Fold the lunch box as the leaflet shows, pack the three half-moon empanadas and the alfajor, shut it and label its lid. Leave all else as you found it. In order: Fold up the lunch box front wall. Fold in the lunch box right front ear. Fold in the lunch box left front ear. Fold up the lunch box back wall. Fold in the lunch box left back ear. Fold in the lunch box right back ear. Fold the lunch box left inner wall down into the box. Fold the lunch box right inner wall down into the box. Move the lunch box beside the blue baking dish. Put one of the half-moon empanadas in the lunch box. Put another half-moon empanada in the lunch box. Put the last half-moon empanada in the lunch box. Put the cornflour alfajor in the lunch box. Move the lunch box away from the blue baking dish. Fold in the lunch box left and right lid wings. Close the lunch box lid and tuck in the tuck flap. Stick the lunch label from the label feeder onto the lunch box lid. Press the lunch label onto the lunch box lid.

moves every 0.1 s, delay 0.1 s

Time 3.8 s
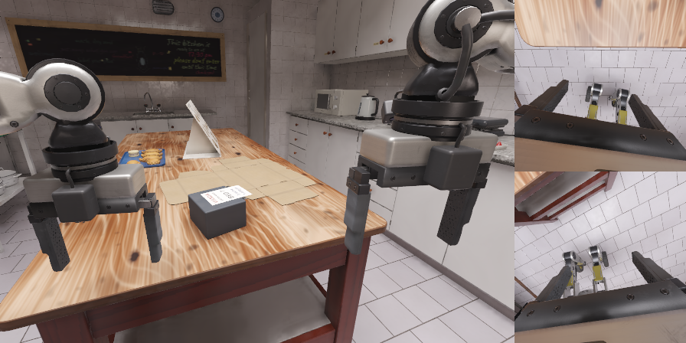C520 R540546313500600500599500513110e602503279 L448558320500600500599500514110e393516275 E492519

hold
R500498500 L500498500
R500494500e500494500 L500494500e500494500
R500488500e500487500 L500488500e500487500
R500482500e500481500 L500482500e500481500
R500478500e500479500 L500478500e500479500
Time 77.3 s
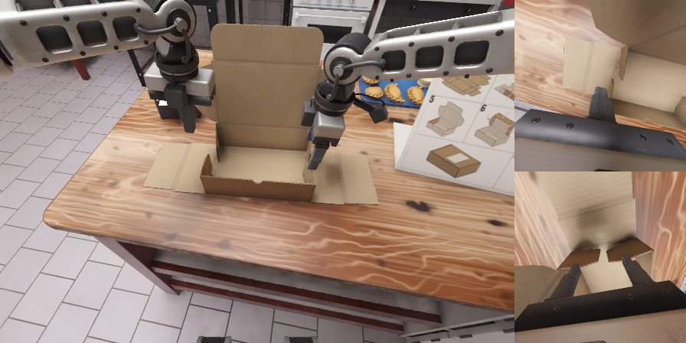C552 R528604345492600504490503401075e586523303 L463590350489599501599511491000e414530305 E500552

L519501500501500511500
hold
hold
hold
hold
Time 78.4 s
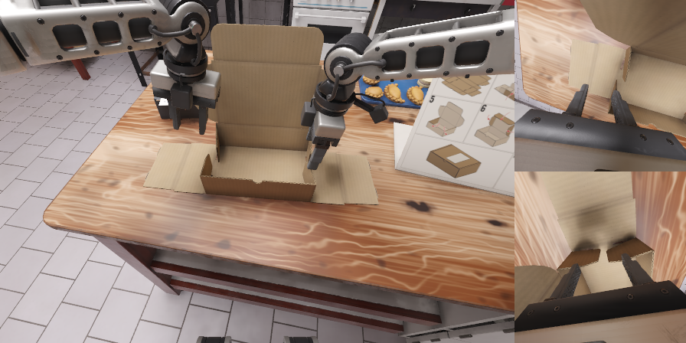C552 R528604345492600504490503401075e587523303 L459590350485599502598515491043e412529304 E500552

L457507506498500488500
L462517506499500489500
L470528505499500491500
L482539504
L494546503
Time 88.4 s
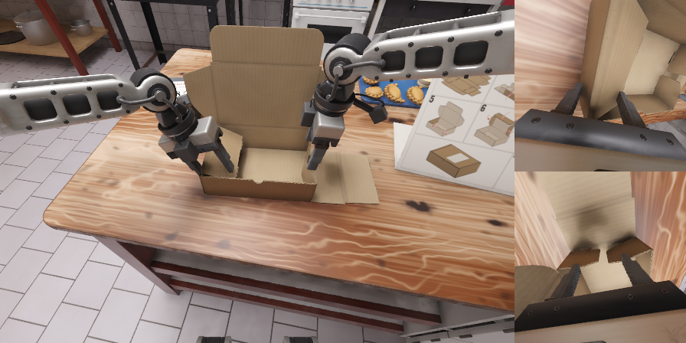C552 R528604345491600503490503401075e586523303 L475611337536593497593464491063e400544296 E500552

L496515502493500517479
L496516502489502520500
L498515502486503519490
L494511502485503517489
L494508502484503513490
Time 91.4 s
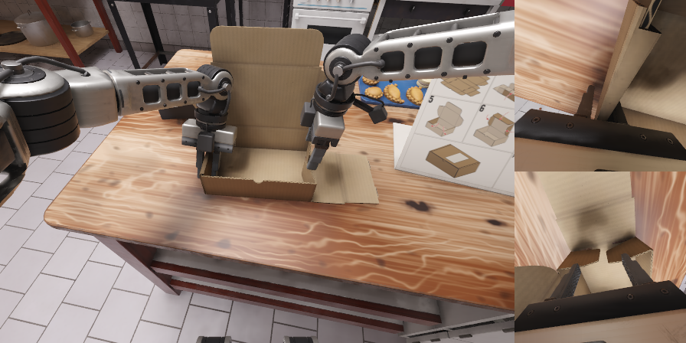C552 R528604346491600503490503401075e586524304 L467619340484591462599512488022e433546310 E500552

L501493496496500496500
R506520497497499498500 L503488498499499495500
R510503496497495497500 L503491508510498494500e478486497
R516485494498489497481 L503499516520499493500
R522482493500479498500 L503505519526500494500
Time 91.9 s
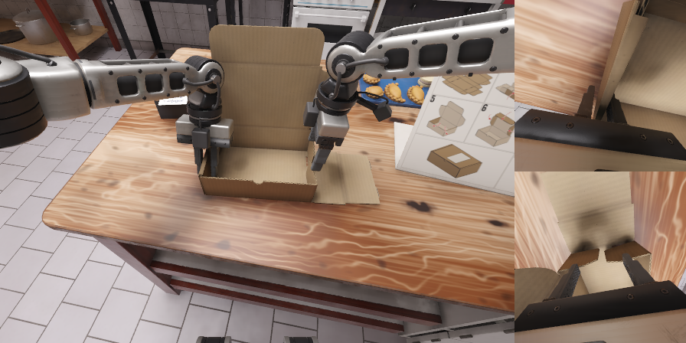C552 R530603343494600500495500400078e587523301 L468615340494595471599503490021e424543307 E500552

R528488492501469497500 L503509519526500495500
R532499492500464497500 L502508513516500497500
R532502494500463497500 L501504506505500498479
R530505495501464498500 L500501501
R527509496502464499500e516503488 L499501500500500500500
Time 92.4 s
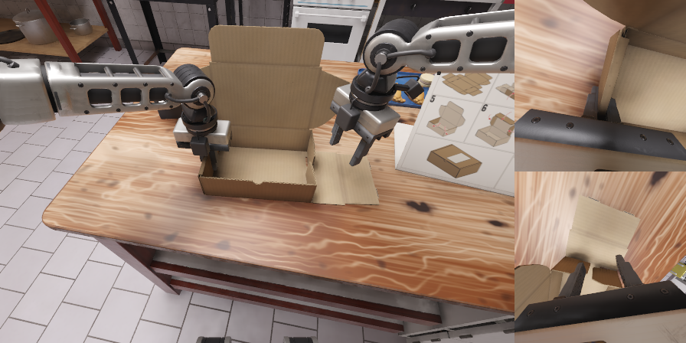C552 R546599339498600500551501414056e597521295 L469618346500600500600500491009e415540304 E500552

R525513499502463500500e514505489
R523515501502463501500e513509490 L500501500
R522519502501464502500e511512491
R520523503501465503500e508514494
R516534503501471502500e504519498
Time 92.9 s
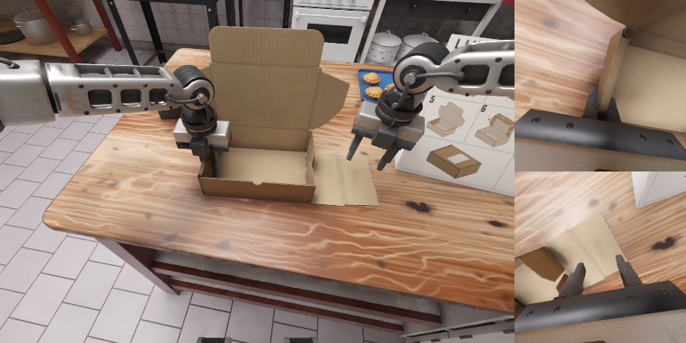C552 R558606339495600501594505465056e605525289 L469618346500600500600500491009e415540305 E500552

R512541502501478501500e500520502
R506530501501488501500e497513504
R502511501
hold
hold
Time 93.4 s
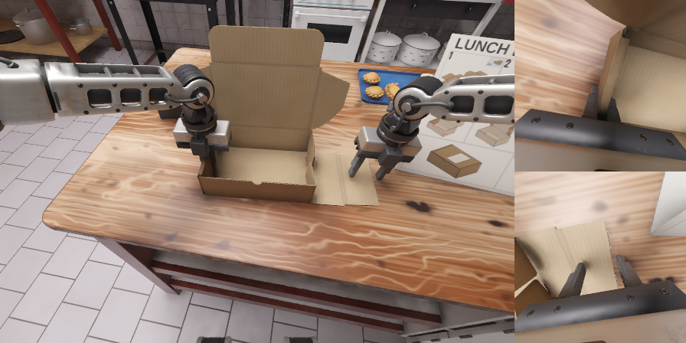C552 R563619340493600501599507491056e605532289 L469618346500600500600500491009e415541304 E500552

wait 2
R499500499 L500500499
R499499499 L499500498
R500499499
hold
R500500500
hold
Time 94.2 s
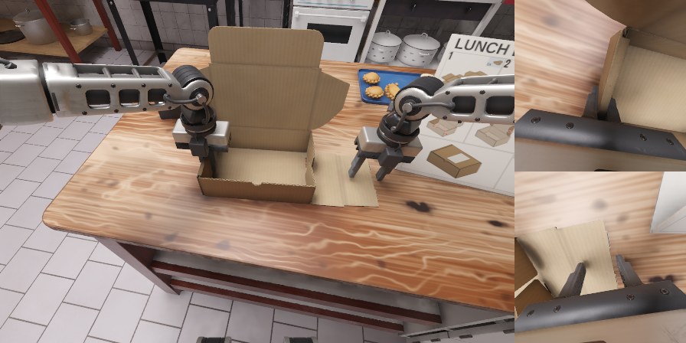C552 R562619340493600501599507491056e606532288 L469618346500600500600500491009e414540304 E500552

R500502499
R499507497
R497511496
R491508498
R488505499
R488504499
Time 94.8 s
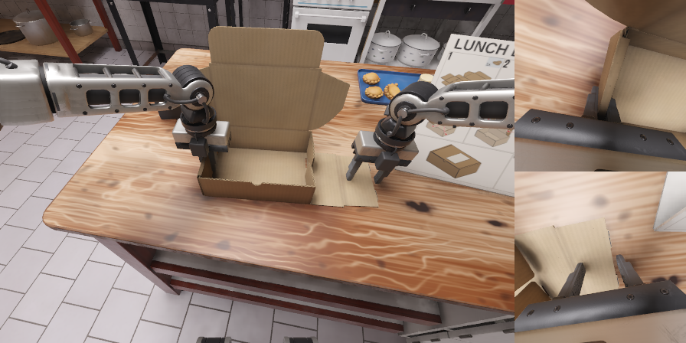C552 R561621339495600501599505491057e605533289 L469618346500600500600500491009e414541305 E500552

hold
hold
R494502499
R494498499500500504500
R494493500500500506500
R495487501501500508500
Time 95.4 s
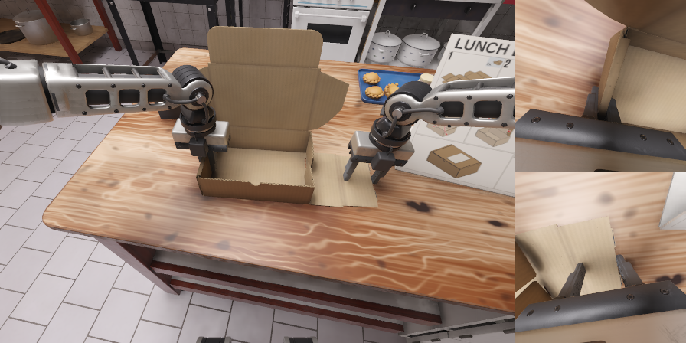C552 R560621339494600500599506491057e604533290 L468618346499600500600501490009e414540304 E500552

R494483500501500510500
R493480500501500512500
R492479501501500512500
R489480501501499510500
R488484501501499507500
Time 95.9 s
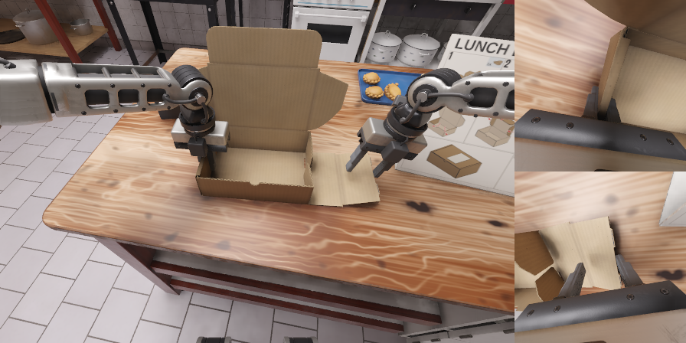C552 R558612339479598502597521490057e610532284 L468618346499600500600501491009e414540304 E500552

R491491501
hold
R496500500500500502500
hold
R500503500500500501500
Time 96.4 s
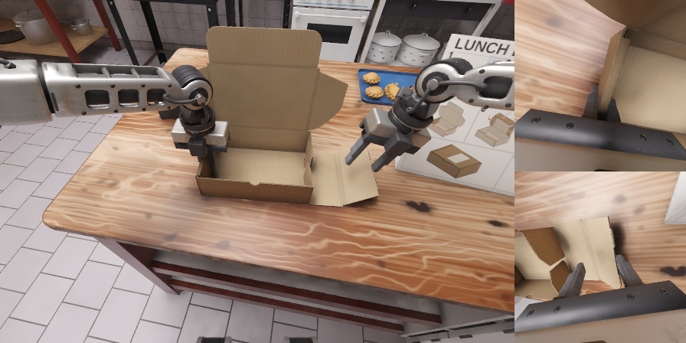C552 R556608339474597502596526491057e611531283 L468618346499600500600501491009e414540304 E500552

R512509499500500497500
R520518498499500495500
R516526498499500496500
R506528499500500499500e496507505
R494517501501500501500e494504507 L500500500
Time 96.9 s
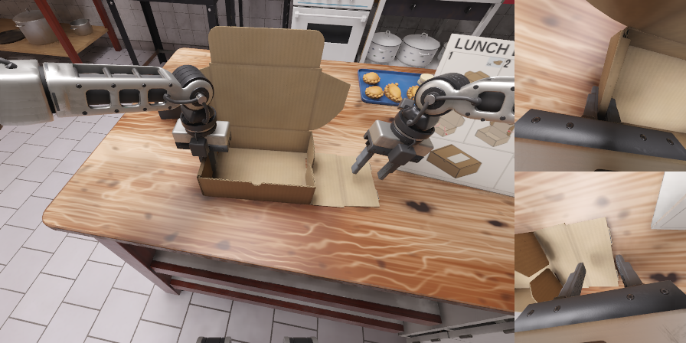C552 R562617339480598501597521491056e611533283 L469618346500600500600500491009e414540304 E500552

R488501502501500504500e498503502
R490488501501500508500e505502494
R493481500501500513500e510500488
R491478500502500517500
R488479501502499518500
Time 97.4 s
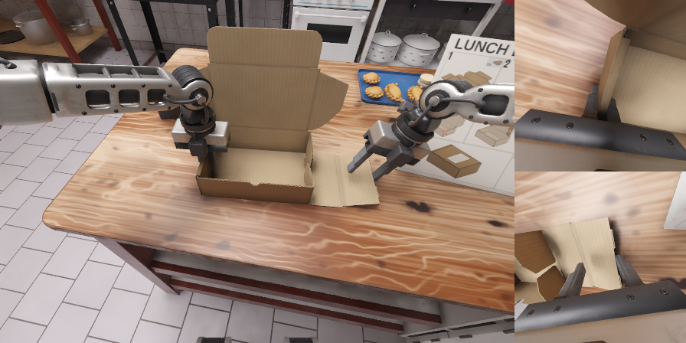C552 R559614339467594503594533491057e612534282 L468618346499600500600501490009e414540304 E500552

R486482501502499517500
R486485501501500513500
R486489501
R487494501500500499484
R492501501499500493500
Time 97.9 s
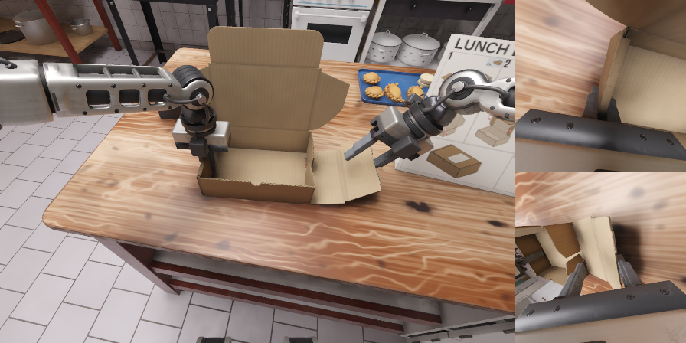C552 R553606340449586505585552492056e615536277 L469618346500600500600500491009e414540304 E500552

R497505500499500491467
R504505499499500491500
R507502499499499493500
R506501499
R502501500500500499500
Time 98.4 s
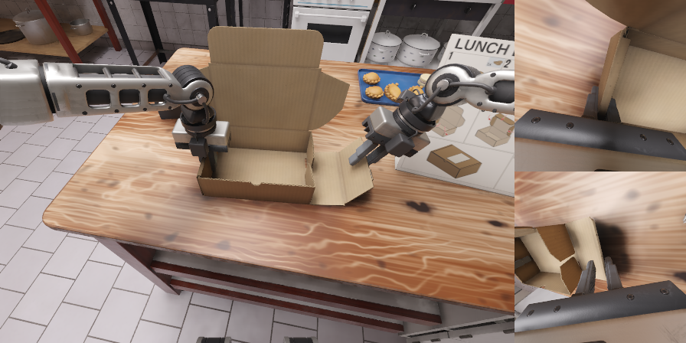C552 R554608340461592503592539492018e613533281 L469618346500600500600500491009e414540304 E500552

hold
R500500500500500500482
hold
hold
L500500500500500500500
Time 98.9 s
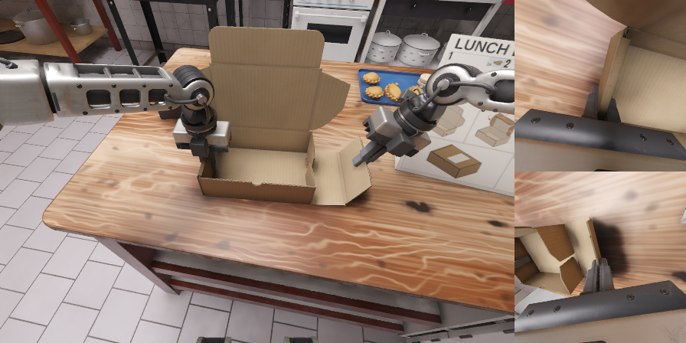C552 R554607340461592503592539492002e613533281 L469618346500600500600500491009e415540304 E500552

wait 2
R498497500500500498500
R493486500499500491500
R487475501499500485500
R481472502499500483500e478474523
R477474502498500482500e470472527
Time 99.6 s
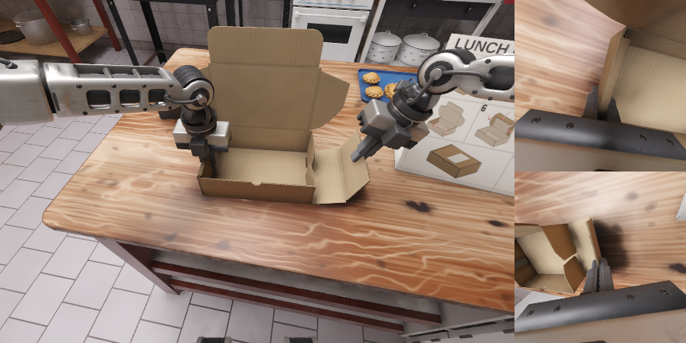C552 R551602340472596503596528491002e610529284 L469618346500600500600500491009e414540304 E500552

R474478502498500482500
R472481503498499482500
R469485503498499482500
R467489503498500482500
R467494502499500482500
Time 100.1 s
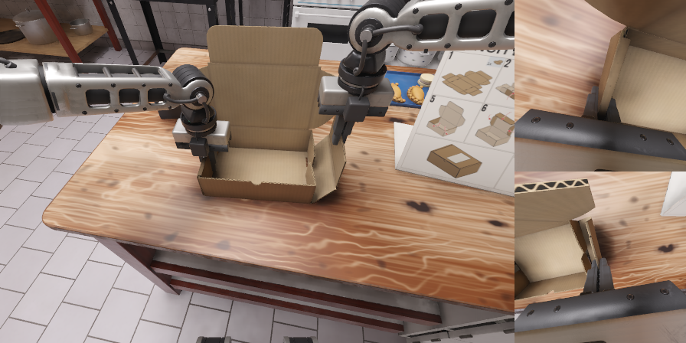C552 R537591341506600499599494491002e589517299 L469618346500600500600500491009e414540304 E500552

R472497502499499484500 L500500500
R484499501499499491500
hold
hold
hold
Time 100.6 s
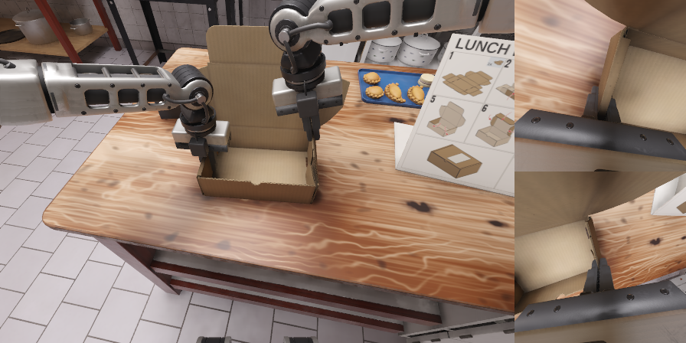C552 R527589342528596497595472491002e569515306 L469618346500600500600500491009e414540304 E500552

R505493500501500508520
R514486499502500516518
R530477497502500522500
R543476495502499525500
R554492491502500525500e576514450
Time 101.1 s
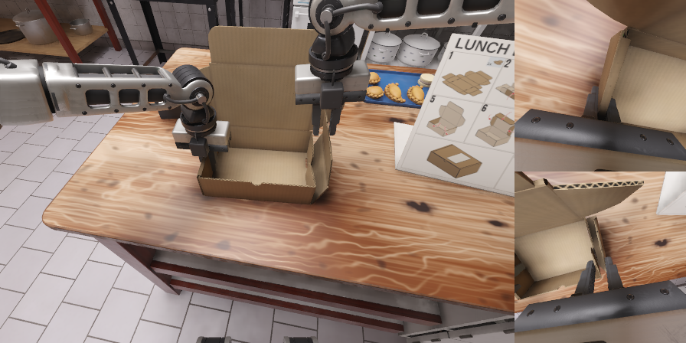C552 R533584341509600499599491491020e585514300 L469618346500600500600500491009e414540304 E500552

R561514485502500524500e569524442
R558533480502500523500
R549543478502500523500
R530549479502500522500
R509549483502500520503
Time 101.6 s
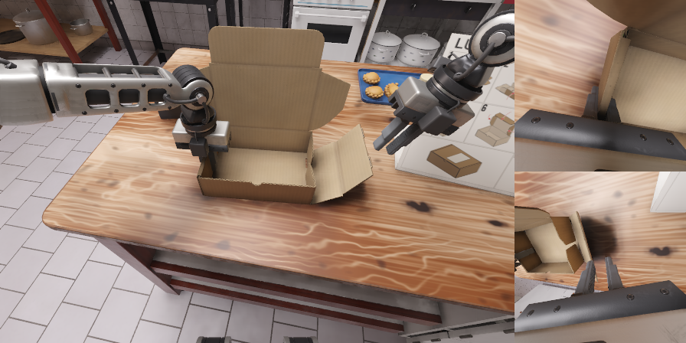C552 R561592333464593503593536492020e618527271 L469618346500600500600500491009e414540304 E500552

R482537489501500515500
R463522495501500510515
R460506500501500507500e493503515
R468497502500500506516
R474495503500500506500
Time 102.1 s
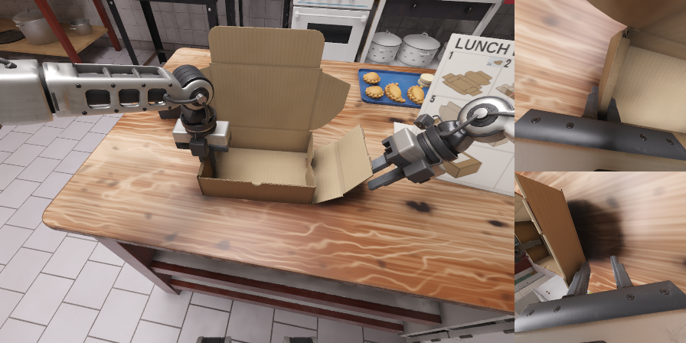C552 R552608328441581505580559493038e620536269 L469618346500600500600500491009e414540304 E500552

R474497502501500507504
R473499502501500505500
R472498502500500503500
R472495502500500500500
R473491502500500497500
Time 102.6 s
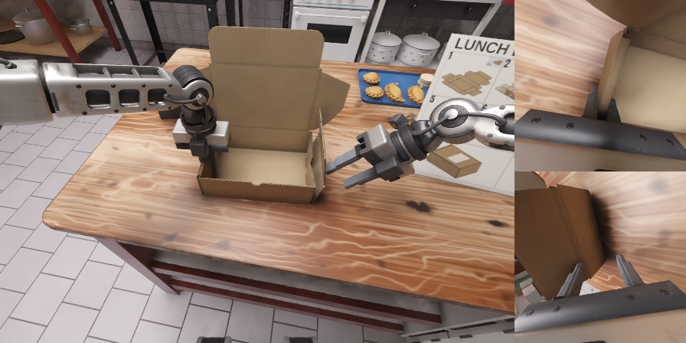C552 R538607329434575506574566493058e617537275 L469618346500600500600500491009e414540304 E500552

R474489503500500495500e486486521
R473491503500500495507
R476499502499500496500
R482506501499499495500
R488511501499499490500
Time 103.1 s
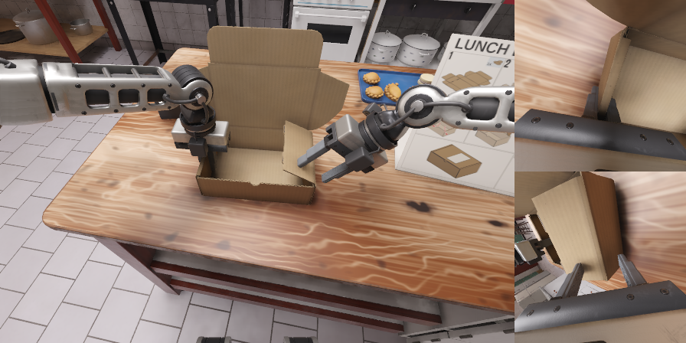C552 R525603331439579506579561492063e610533284 L468618346499600500600501490009e414540304 E500552

R494515501499500485500
R497517501498500483500
R499518500498500483500
R500512500499500489500
R500506500500500496500
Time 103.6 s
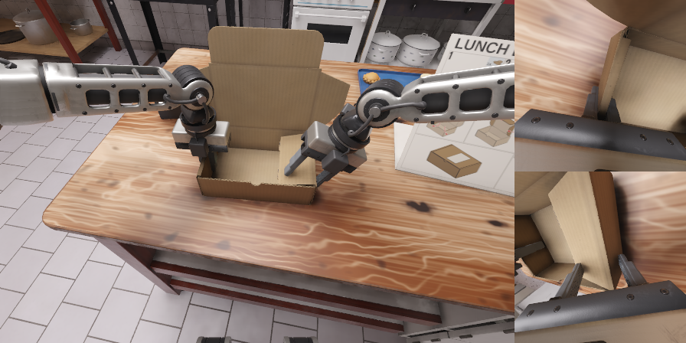C552 R521610331461592503591539492064e598527295 L469618346500600500600500491009e414540304 E500552

R501503500500500499497
R501503500500500499496
R500502500
R499501500500500501503
hold
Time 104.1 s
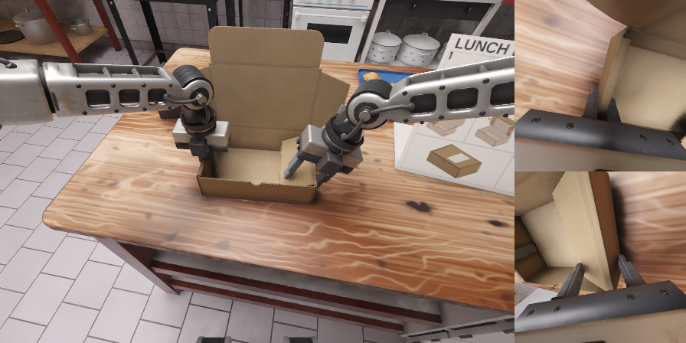C552 R522611331465594503593535491061e596526296 L469618346500600500600500491009e414540304 E500552

hold
hold
R501506500495500493490
R503512500490499485490e471497518
R503513500486498483490e463499521
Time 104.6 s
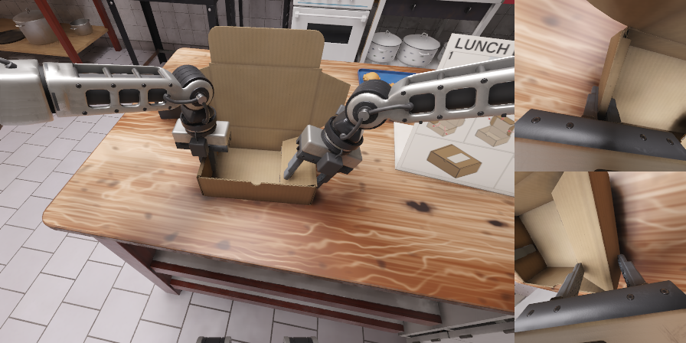C552 R522612331468595501594532490055e594526298 L468618346500600500600500491009e414540304 E500552

R506513500483498483490
R509510499482497486479
R509506499482497489476
R508503499482497494500
R510503498482498496490
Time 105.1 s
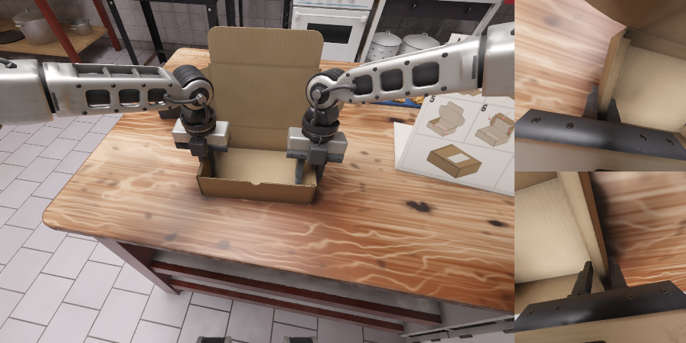C552 R525616331496596472600502490027e577529306 L469618346500600500600500491009e415540304 E500552

R509504498486498497500
R507505497491498497490
R506505498495499497490
R504505498497499497491
hold
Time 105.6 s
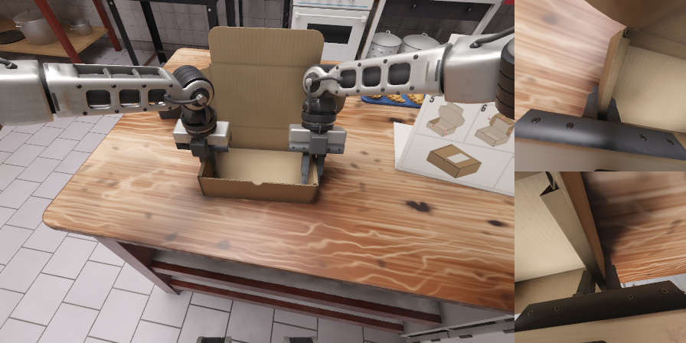C552 R527615331497589454600499492016e572535308 L469618346500600500600500491009e414541305 E500552

R502505498499498497500
R502505498499498496500
R503505498499498496500
R502508498499498496500
R502512498499498497510
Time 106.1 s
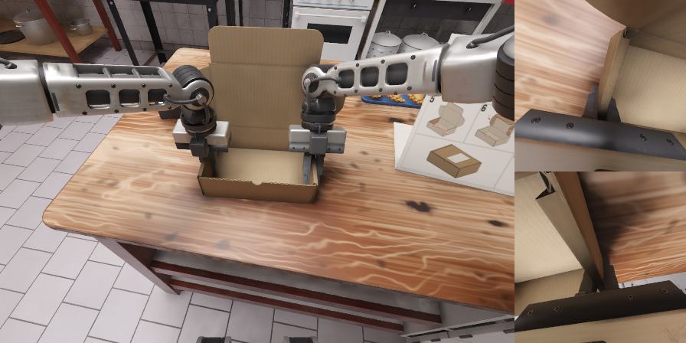C552 R528615331500589454600496493012e571534308 L469618346500600500600500491009e414540304 E500552

R502515498499498497500
R502516498498498497493
R502515498498499498490
R504517496497498497500
R504518496
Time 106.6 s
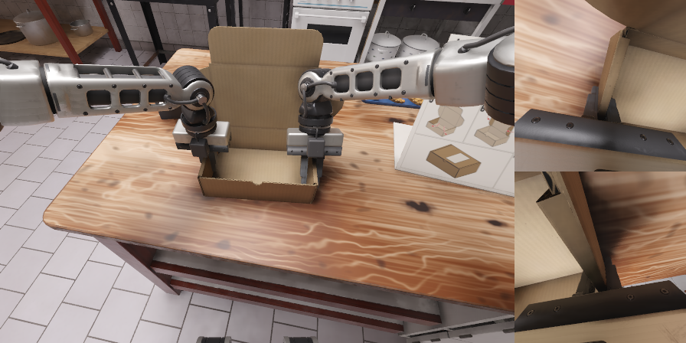C552 R528618332502590455600495493017e570536309 L469618346500600500600500491009e415541305 E500552

R504517496495498497504
R505517495495497494500
R505516495493496492500
R505515494492496493500
hold
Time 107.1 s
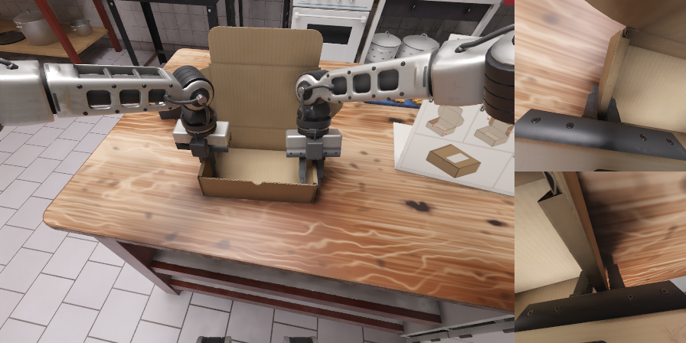C552 R528619332506591458599490494023e568535309 L469618346500600500600500492009e415541305 E500552

hold
R501504494494499503500
R498495494496501508493
R499493494494501506500
R501496496493500501490
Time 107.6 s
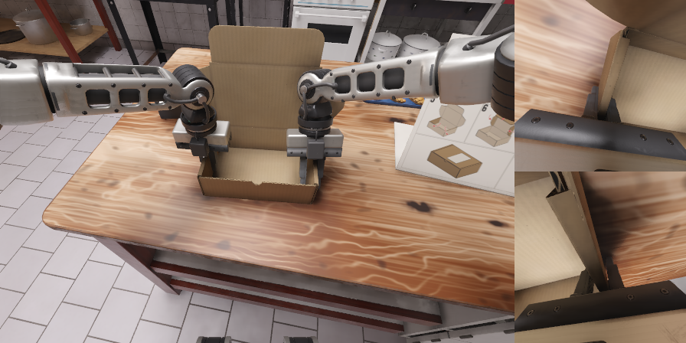C552 R528618331502591458600495493018e571534308 L469618346500600500600500490009e414540304 E500552

R502498498
R501499498496499498497
hold
R501500498498499498503
R502501498498498498500
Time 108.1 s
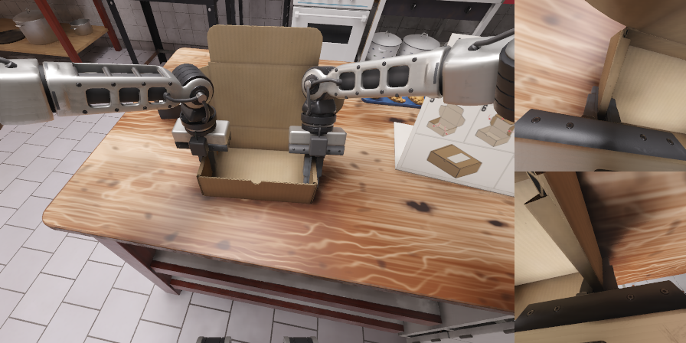C552 R528616331499589455600497492010e572535308 L469618346500600499600500491009e415540304 E500552

R502501499497498497500
R501504500498498497497
R501507500
R501511499
R501515499499499498496
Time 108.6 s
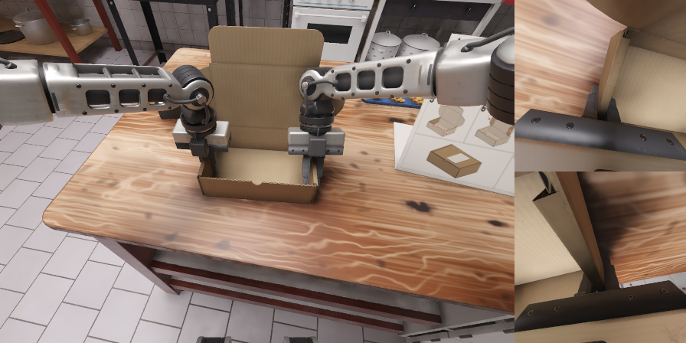C552 R528617331502588453600495494013e570536308 L469618346500600500600500491009e415541305 E500552

R502517499499499498508e491508502
R502519498497499497500
R502518497
R502516496494498497510
R503516495493497495507
